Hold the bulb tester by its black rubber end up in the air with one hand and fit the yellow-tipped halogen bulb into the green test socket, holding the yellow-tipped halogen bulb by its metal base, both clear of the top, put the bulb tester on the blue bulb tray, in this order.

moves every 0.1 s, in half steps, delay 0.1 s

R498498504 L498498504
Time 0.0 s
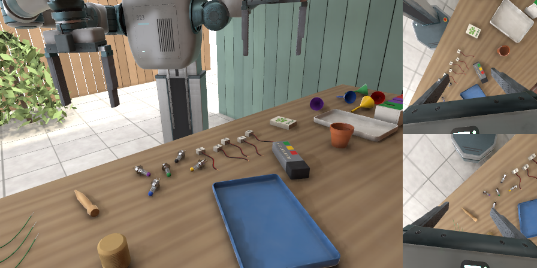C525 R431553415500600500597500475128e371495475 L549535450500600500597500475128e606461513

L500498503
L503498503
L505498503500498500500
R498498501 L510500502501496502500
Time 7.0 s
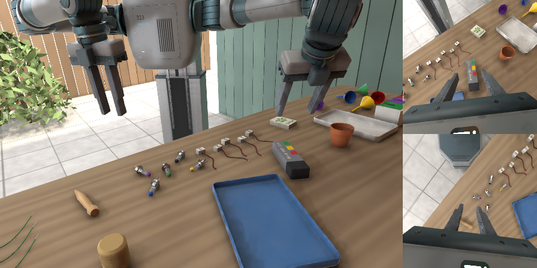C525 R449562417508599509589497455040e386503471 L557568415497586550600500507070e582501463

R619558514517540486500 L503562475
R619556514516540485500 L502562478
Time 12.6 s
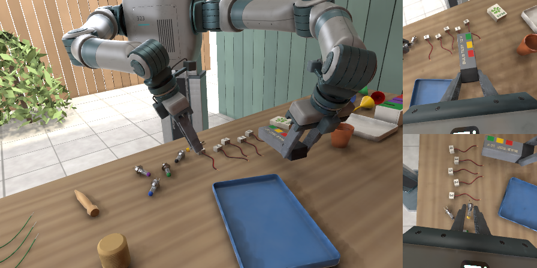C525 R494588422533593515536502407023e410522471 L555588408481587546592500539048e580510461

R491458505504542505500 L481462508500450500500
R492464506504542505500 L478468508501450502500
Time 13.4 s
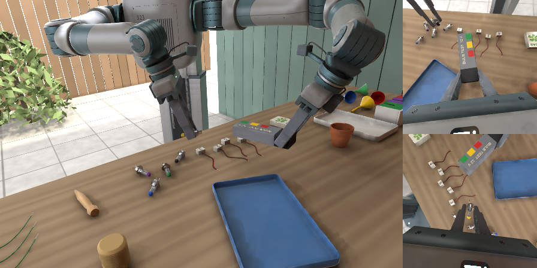C525 R492580423531595502489506401023e400515470 L548581409460587528557500582048e594507473

R491490505501542504500 L478486508500452503500
R491490505501542504500 L475486507500450503500
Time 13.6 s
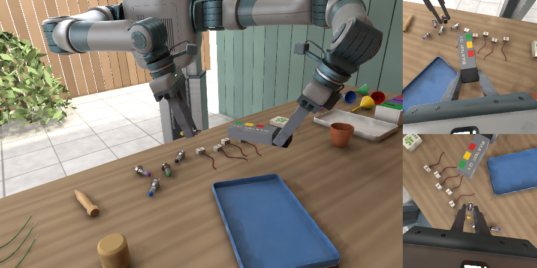C525 R491579423530596499477506403023e399514470 L547580410456587522545500589048e598507477

R491490505501540504500 L470488511501450502500
R491490505502540506500 L466490515501450502500
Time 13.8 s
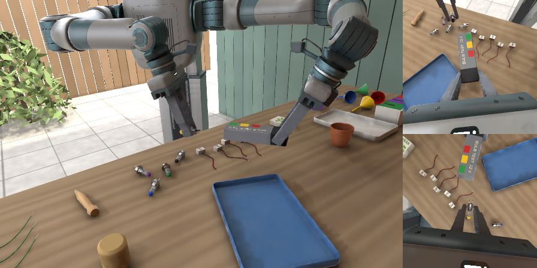C525 R490578423528596495463506407023e398512470 L544579410453587514528500596048e601507481

R491494505502542506500 L461492519500450500500
R493494503502542506500 L457492520498450501500
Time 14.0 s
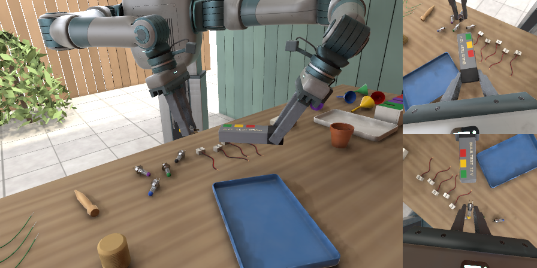C525 R490578423526596493455506411023e398511470 L542579411452587509518500598048e604507485

R493494503502542506500 L455492521498452501500
R493494503502542506500 L454492522500452503500
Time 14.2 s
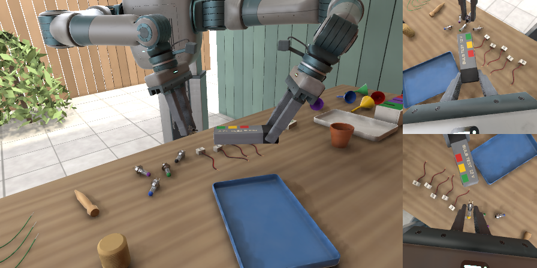C525 R489578423523597491444506417023e398509470 L538579412451587501504500600048e607507489

R493496503502542506500 L455492521500452503500
R493496503501540504500 L455494521500450503500
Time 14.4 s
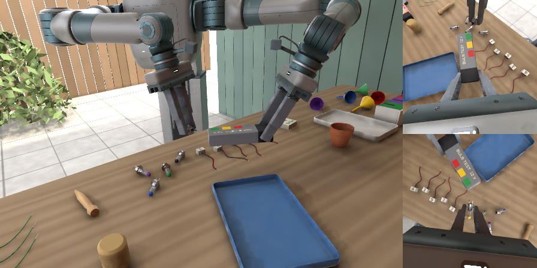C525 R489578423520597489435505424023e399508470 L535579414451587495490500599048e608507492

R493494503501540504500 L455494521500450503500
R493494503501540504500e514492502 L456492522500450503500e511494520
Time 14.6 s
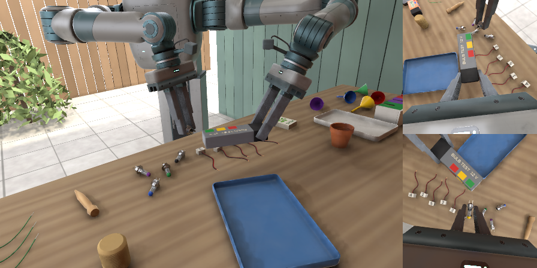C525 R488578423518598487426505432023e400507470 L531579415453587487475501597048e610508494

R496496498501536504500e526490500 L458492521500456503500
R501496492501532504500 L464492519500460503500
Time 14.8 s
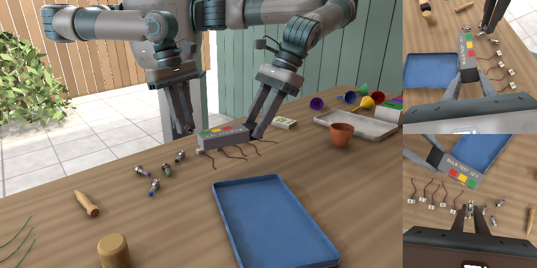C525 R488577423515598486419504441023e401506470 L528578417454587481463501593048e611507496

R507498484501522504500 L473494517501470502500
R511496478501514502500 L480494511501480502500
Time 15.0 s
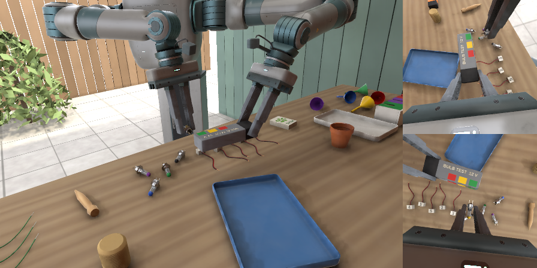C525 R488577422513598485415503447023e404505470 L525578418456587477453500588048e611508497

R511496478
R511496481
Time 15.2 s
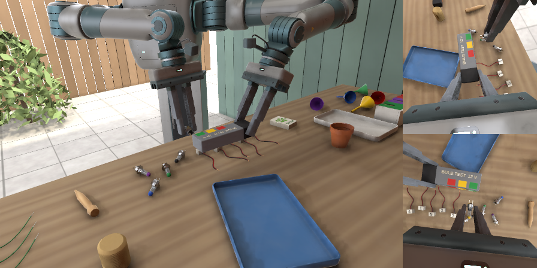C525 R489577420512598486414503450023e406505470 L524578418457587475450500587048e611508496

R509496485 L497496503498498501500
R507496489 L498496504
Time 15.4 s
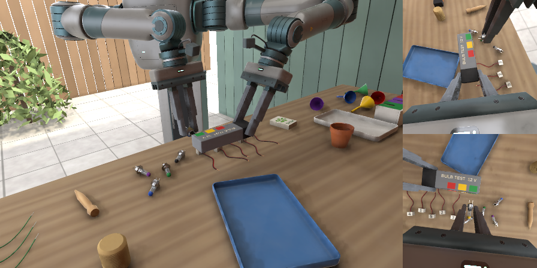C525 R490577418512598486414503450023e408505471 L524578418457587475450500586048e611508496

R505498493
R503498497
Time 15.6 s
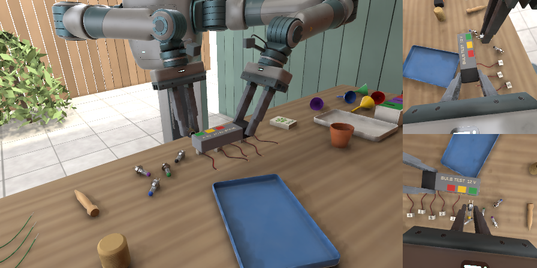C525 R491577417512598486414503450023e409505471 L524578419457587475449500586048e611508497

hold
hold
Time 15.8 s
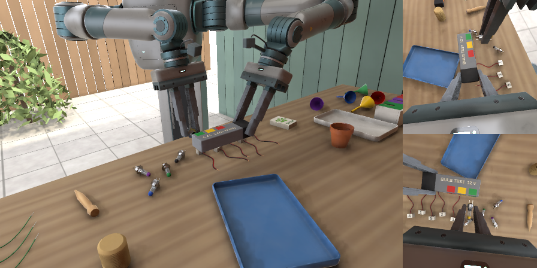C525 R491577417512598485414503450023e409506471 L524578419457587475449500586048e611508497

hold
R500498497498502501500
R502498493
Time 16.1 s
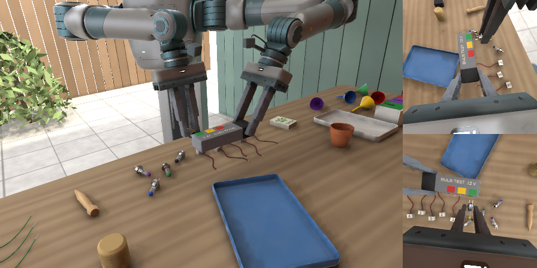C525 R491577417512598485414503450023e410506471 L524578419457587475449500586048e611508497

R504498492
R504498492
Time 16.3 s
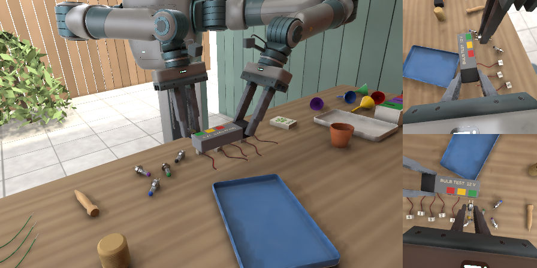C525 R492577416512598485413503450023e411506471 L524578419457587475449500586048e611508497

R503498495
R503498495
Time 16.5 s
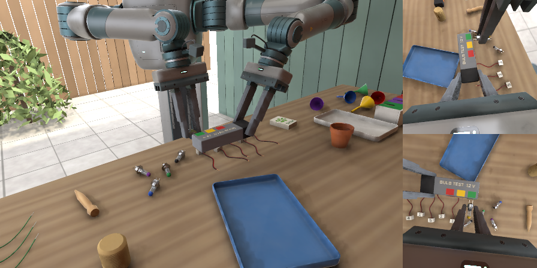C525 R492577415511598485413502450023e412506471 L524578419457587475449500586048e611508497

hold
R502498496 L497496505500504500500
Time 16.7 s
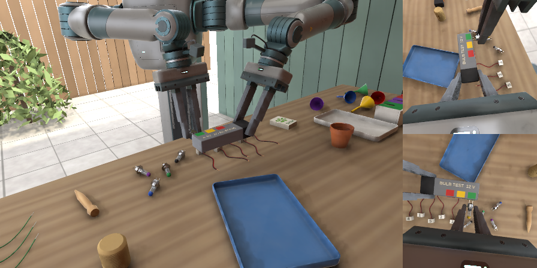C525 R492577414511598485413503451023e413506471 L524578418457587474449500586048e611508497

R503498497 Le496494495
R503496495 L495496509501508502500
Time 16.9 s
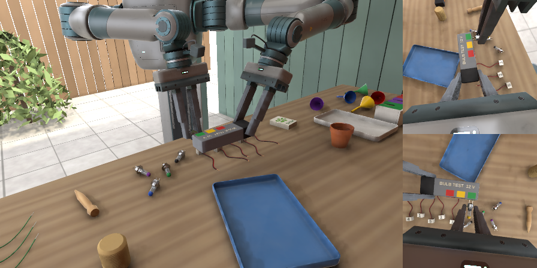C525 R493578414511598485413502450023e413506471 L525578418458587474448500586048e611508497

hold
L492498512500510503500
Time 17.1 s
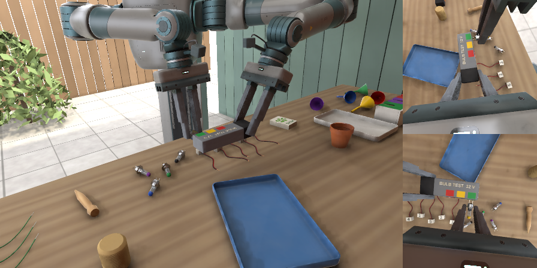C525 R493577414511598486413502450023e414506471 L525578418458587474448500585048e611507497

R502498499 L492498512
R502498499496502498500
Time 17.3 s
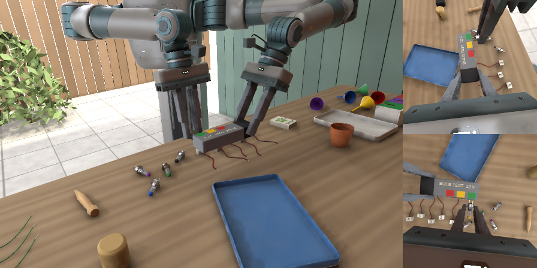C525 R493577414511598486413502450023e414506471 L525578418458587474448500585048e611507497

hold
hold
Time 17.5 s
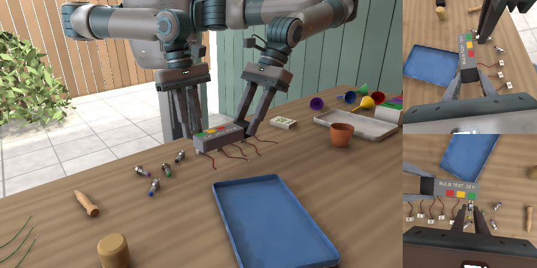C525 R493577414511598485413502451023e414506471 L525578418458587474448501585048e612507497

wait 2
R497498503497500503500 L492498509501508502500
R495498507493500508500 L493498508501506502500
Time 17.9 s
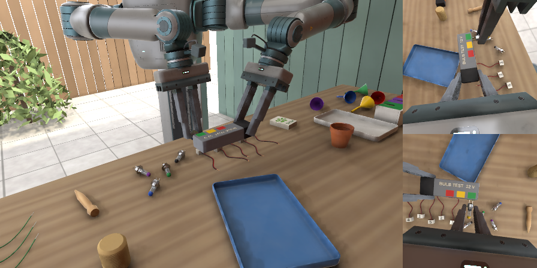C525 R493577414511598485413502451023e414506471 L525578418458587474448501585048e611507497

R495498507490500513500
R497498505490500516500 L497496505500504500500
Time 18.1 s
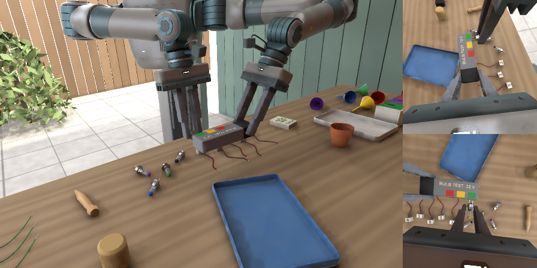C525 R492578414509598483413499451023e415504471 L524578418457587474449500586048e611507497

R498498501492500512500 L497496505
R500498500
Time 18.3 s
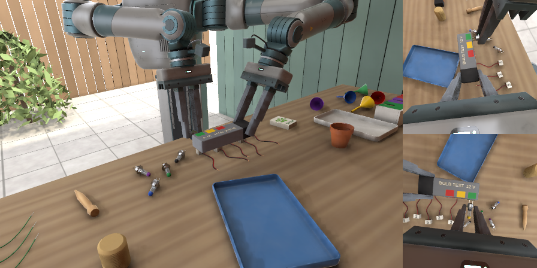C525 R492578415503598480413493451023e417503472 L524578419457587475449500586048e611507497

R500496497 L497498505500504500500
R500496497 L495498507501506502500
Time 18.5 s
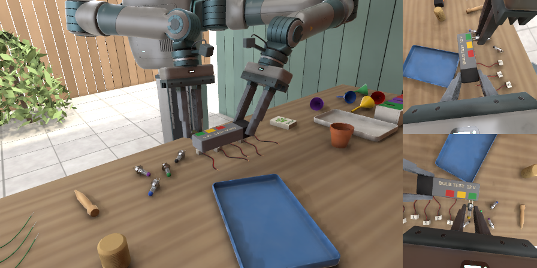C525 R493578414502598479413492451023e417503472 L524578419457587475449500586048e611507497

R500496497 L493498508
hold
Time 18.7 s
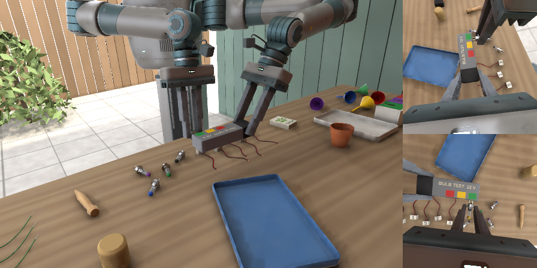C525 R492578414502598479413491451023e418503472 L524578418457587475449500586048e611507497

L495498509500506500500
hold
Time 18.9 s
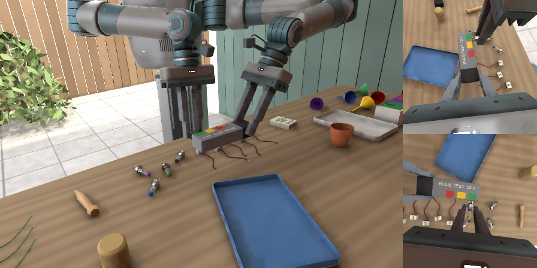C525 R493578414502598480413491451023e418503472 L524578418457587475449500586048e611507497

hold
hold
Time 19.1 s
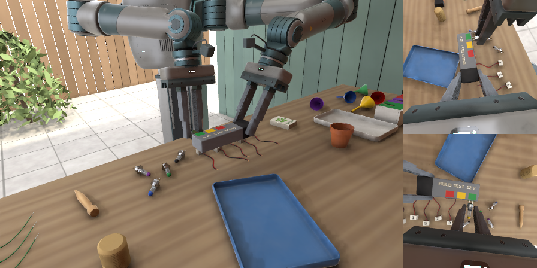C525 R493578414502598480413491451023e418503472 L524578419457587474449500586048e611507497

R502498499497502500500 L495498507501512502500
R503498497 L495498507501516502500
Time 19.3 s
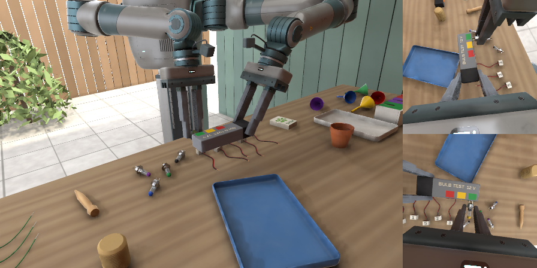C525 R493578414502598479413491451023e418503472 L524578418457587475449500586048e611507497

R502498493496494498500 L497498503501522502500
R501496492496488498500 L495498504501524502500
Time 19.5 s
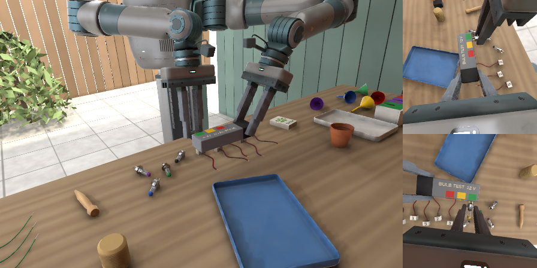C525 R493578414501598479413491451023e419503472 L525578418456587476452500588048e611507496

R505496493497500497500 L492498512501514502500
R507496497497516497500 L488498523501504502500
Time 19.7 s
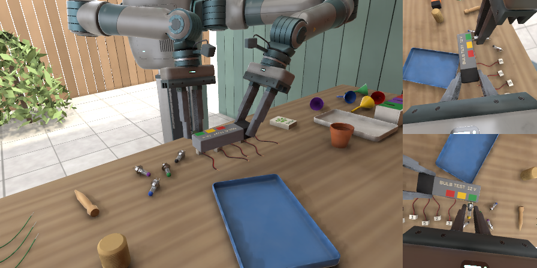C525 R493578413502598479414491449023e418503472 L525578417456587477454500589048e611507496

R505496496497506497500 L489498519501508502500
R502496496496490498500 L495498509501518502500
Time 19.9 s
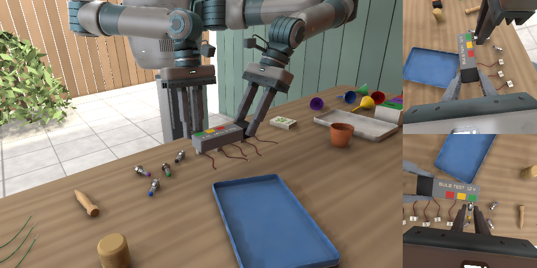C525 R493578413501598479412491453023e420503472 L525578418457587475451501587048e611507497

R501498494496496498500 L492498512501516502500
R503498497496510498500 L487498518503508500500
